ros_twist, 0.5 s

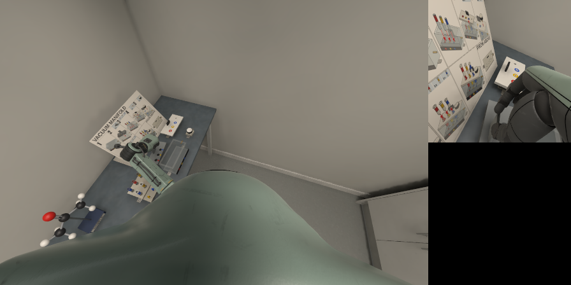R 506 448 959, 9 24 -97, 96 -26 2, 5, tips 15 42 146, 24 79 149, 8 53 82, -14 49 73. Base. Camera 97 5 1749, 52 5 -85, 9 -100 0

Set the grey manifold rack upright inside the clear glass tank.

twist: {linear: {x: -0.001, y: 0.000, z: 0.035}, angular: {x: 0.00, y: 0.00, z: 0.00}}
gripper: {position: 0.000}
thumb: {thumb_x: 0.000, thumb_y: 0.006, thumb_z: -0.005}
index: {index_x: 0.001, index_y: -0.004, index_z: -0.004}
middle: {middle_x: 0.000, middle_y: 0.002, middle_z: -0.009}
ring: {ring_x: 0.000, ring_y: 0.004, ring_z: -0.008}
cmd_vel: {linear: {x: 0.000, y: 0.000}, angular: {z: 0.000}}
